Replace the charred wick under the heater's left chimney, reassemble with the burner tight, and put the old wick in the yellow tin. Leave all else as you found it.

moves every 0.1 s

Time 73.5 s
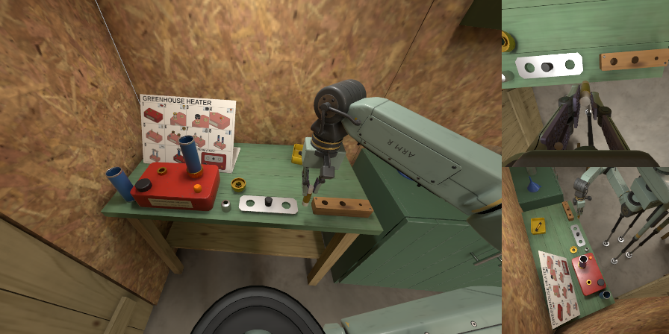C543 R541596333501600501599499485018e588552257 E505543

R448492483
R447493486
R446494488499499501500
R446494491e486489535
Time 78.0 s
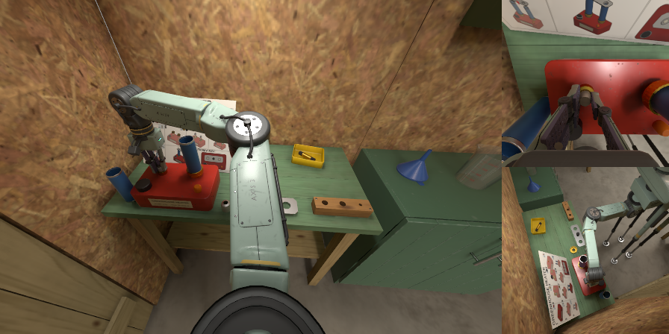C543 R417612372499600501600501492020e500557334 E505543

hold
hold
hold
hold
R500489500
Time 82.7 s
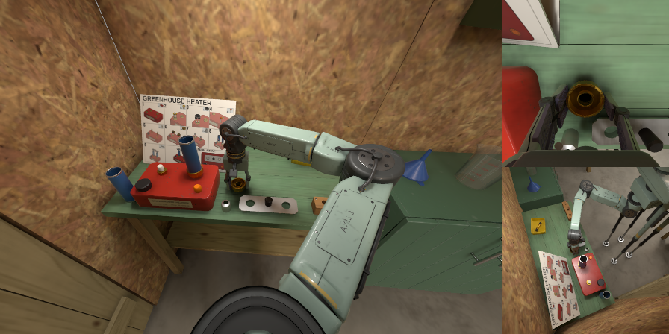C543 R489632369500600500600500492057e561565314 E505543

hold
hold
hold
R500488501500499500500
R499474502500498500500
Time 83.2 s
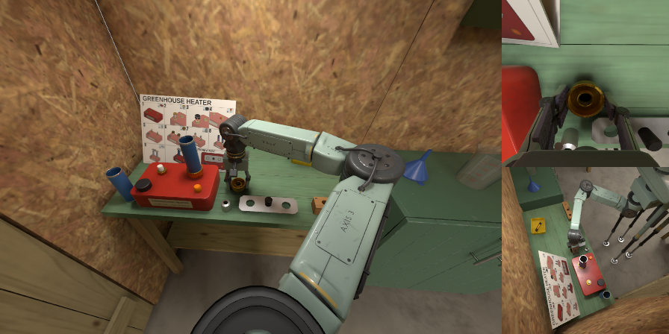C543 R488630369500600500600500493057e560564314 E505543

R496462507500495500500
R491456513500492500500
R485458521500490500500
R479463527500489499500
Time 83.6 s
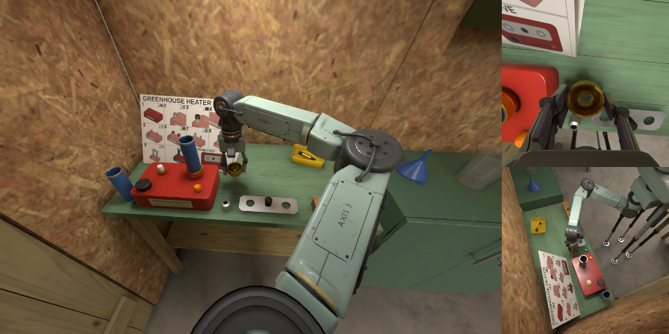C543 R485613374500600500600500504057e555557317 E505543

R475469531500488499500
R471473533501487500500
R467478533501486500500
R464482532501486500500
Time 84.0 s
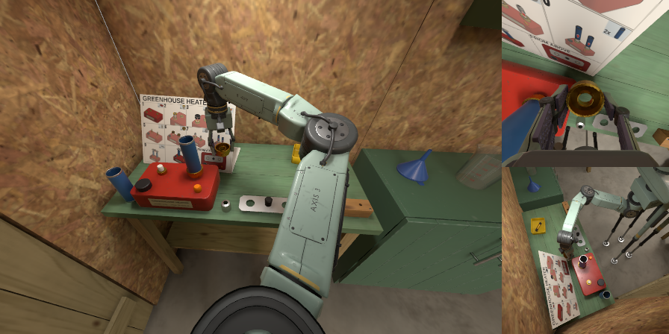C543 R472601388500600499597500523057e536554326 E505543

R459486527501485500500
R455489521501485500500
R450493510502485500500
R449497499502486500500
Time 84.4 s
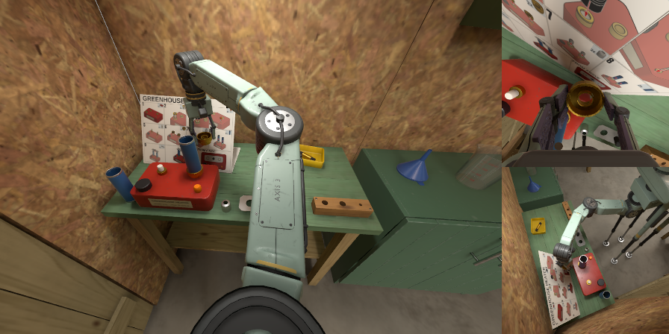C543 R453596397500600499590501544057e513553332 E505543

R451500488501486500500
R456502479501487500500
R457504471501487500500
R461505467500488500500
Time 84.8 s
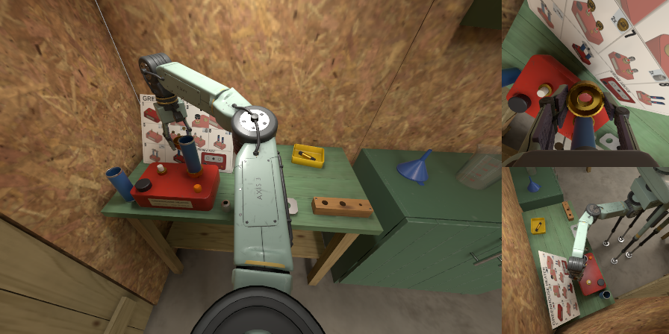C543 R433596388500600501579499561057e502554333 E505543

R463507464499489500500
R468508465499491500500
R476509472500493500500
R483509481500495501500
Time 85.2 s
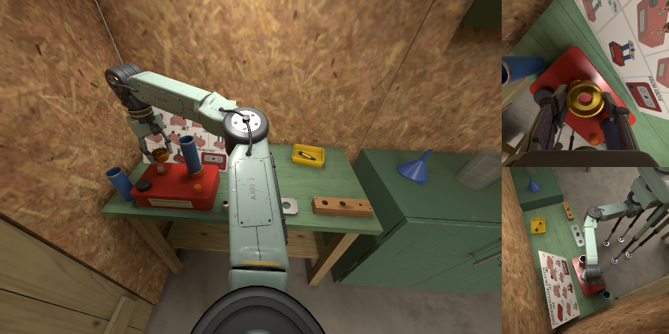C543 R419600374501600501569499572057e498554333 E505543

R492508490
R498506497
R500503500
R500501501
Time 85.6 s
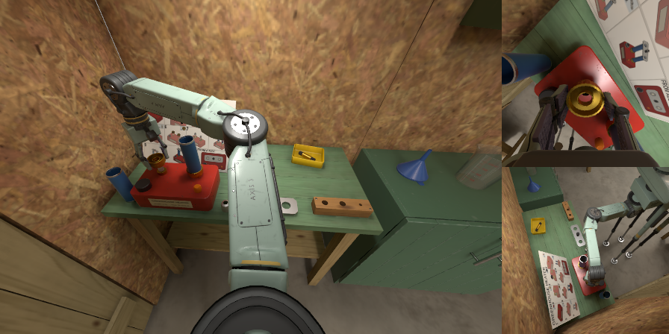C543 R417603371500600500568500573057e498556333 E505543

hold
R500500500
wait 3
R501501500
R502503500
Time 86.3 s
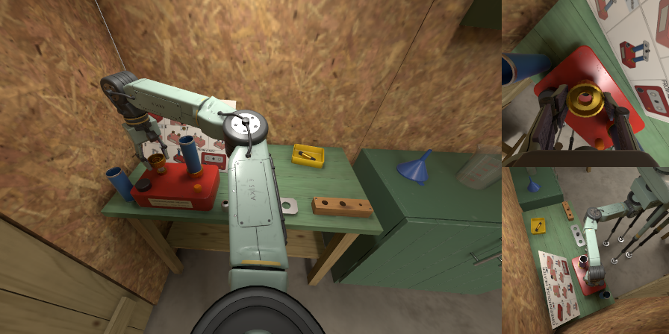C543 R417603372500600500568500573057e498556333 E505543

R502508500
R501512500
R500514500
R500513500
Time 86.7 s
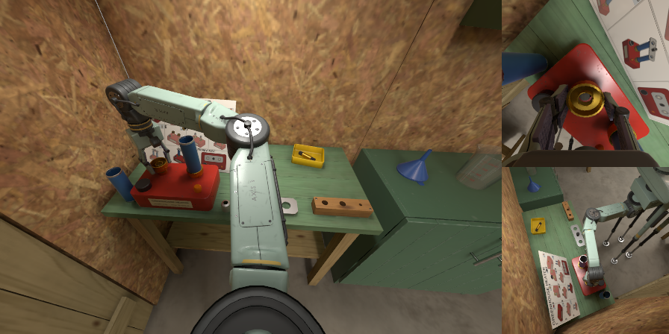C543 R418609372500600500568500573057e499558334 E505543

R500510500
R500507500
hold
hold
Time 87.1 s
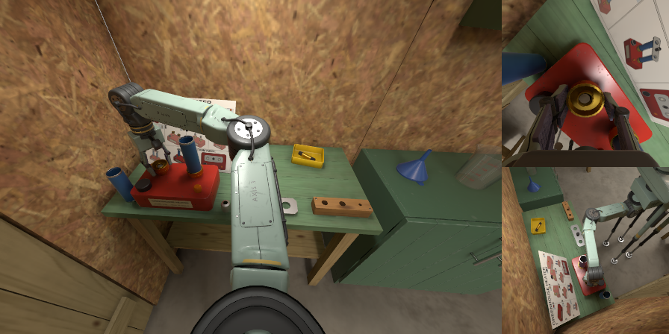C543 R418610372499600500568500573057e500560335 E505543

R499501500
R499498499
hold
R500499500
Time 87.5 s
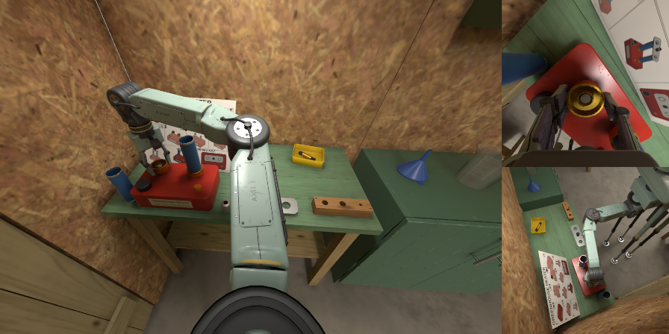C543 R417610371500600500568500573057e499559334 E505543

R500503500
R500505500
R500503500
hold
hold
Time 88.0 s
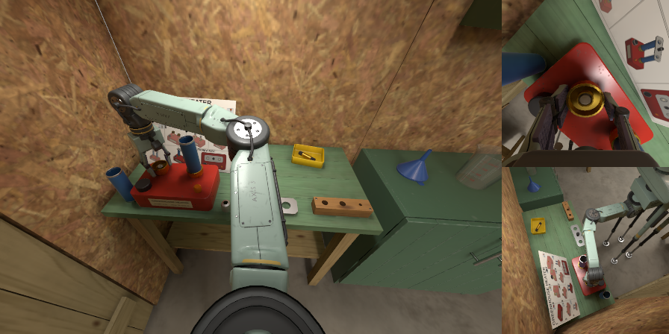C543 R417611371500600500568500573057e499560334 E505543

R500501500500523500500
R500501500500546500500
R500501500500555500500
R500501500500554500500
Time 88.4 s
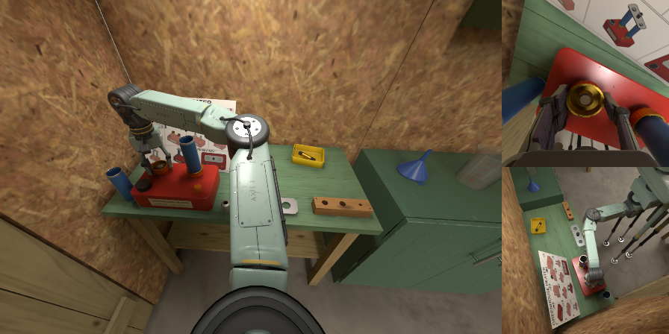C543 R417611371500600500596500527057e499558334 E505543

R500501500500554500500e500490497
R500501500500556500500
R501501501500555500500
R501501500500554500500
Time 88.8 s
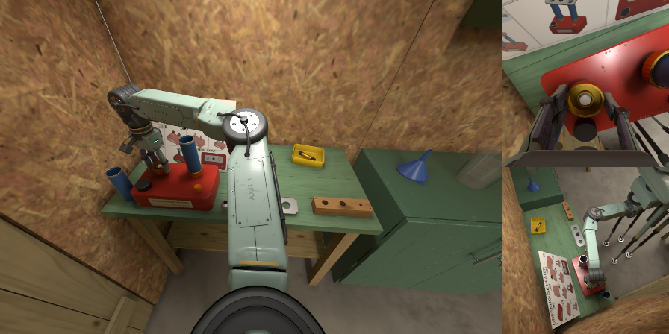C543 R417611371500600500586500448057e499554333 E505543

R501501500500556500500
R501501500500556500500
R502501500500556500500
R502501500500554500500
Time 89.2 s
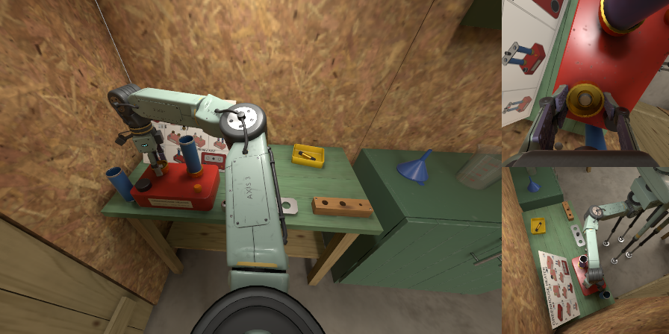C543 R417611372500600500518500402057e498551332 E505543

R502501499500554500500
R502501499500555500500e501496499
R502501499500554499500e501500500
R502501499500555499500
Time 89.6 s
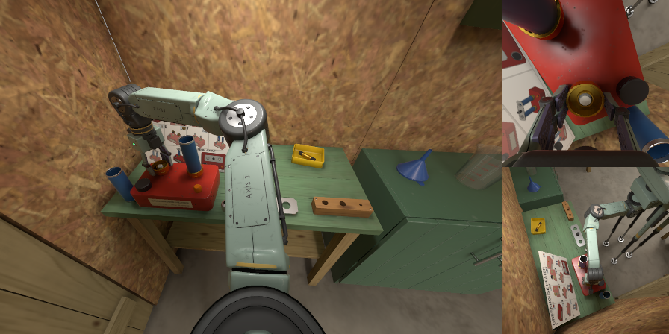C543 R417611372499600500441500420057e499550331 E505543

R502501498500555499500e500500500
R502501498499554500500e501503501
R501501498499554500500
R501501498499554500500e499497499
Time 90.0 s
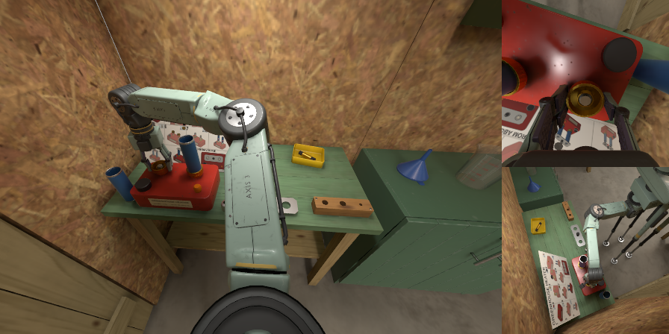C543 R417611372500600501400500490057e498549331 E505543

R501501498499555500500e501502501
R501501498499556500500
R501501498499555500500e500499500
R500501498500555500500e501505502
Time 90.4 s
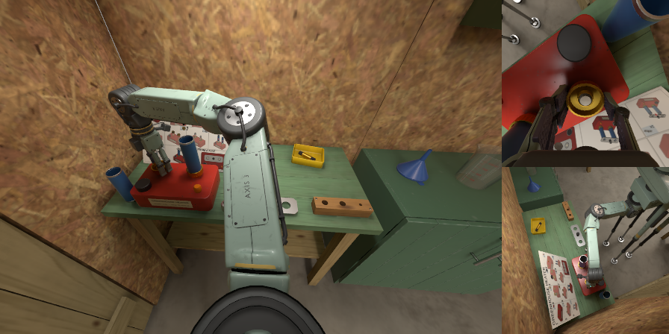C543 R417612372500600501426500567057e498549331 E505543

R500501498500554500500
R500501498500551500500
R500501499500531500500
R500501499500511501500
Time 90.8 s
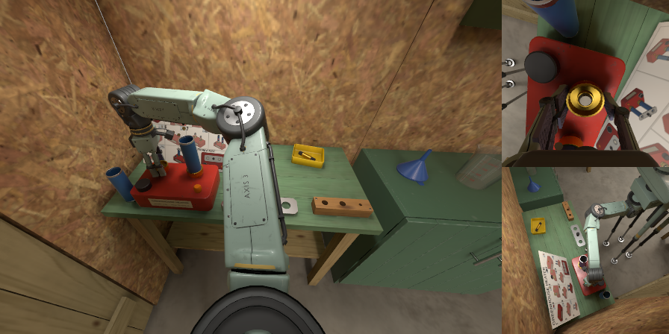C543 R417612372501600500485500599057e498548331 E505543

hold
R499501499500500500500
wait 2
R500500500500500500500
hold
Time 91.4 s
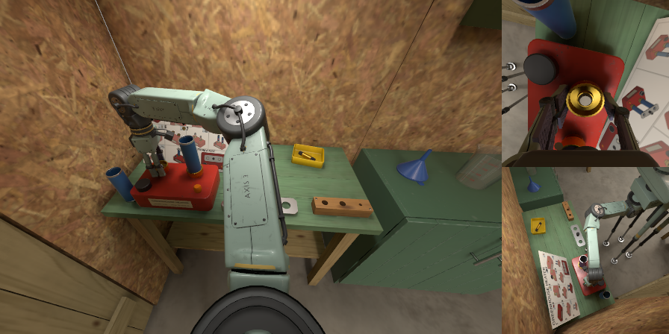C543 R417612372500600500487500599057e498548331 E505543

hold
hold
R500500500500500500514
R500500500500500500510
hold
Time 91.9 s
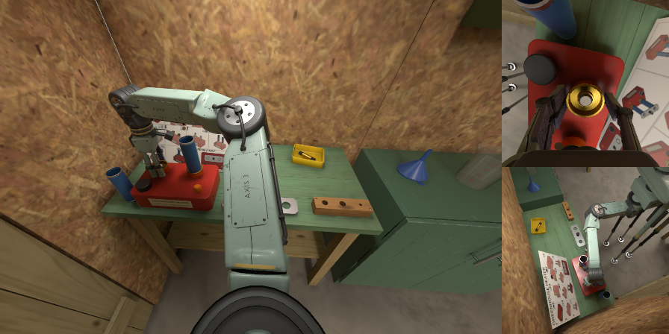C543 R417612372500600500487500599067e498548331 E505543

hold
R500500500500498500500
R500500500500481500500
R499501499500459500500
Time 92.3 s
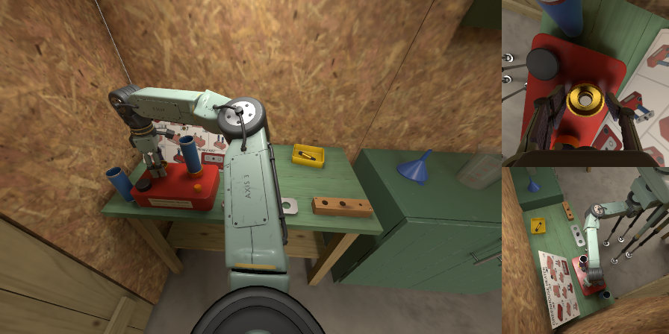C543 R418612372500600500468500595067e498548331 E505543

R499501499500447500500
R500500500500445500500
R500500500500446500500
R500500500500444500500
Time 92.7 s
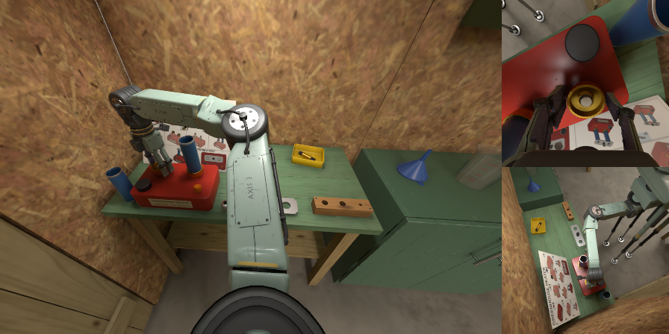C543 R417612372500600500408500540067e499552332 E505543

R500500500500445500500
R500500500500445500500
R500500500500445500500
R500500500500444500500
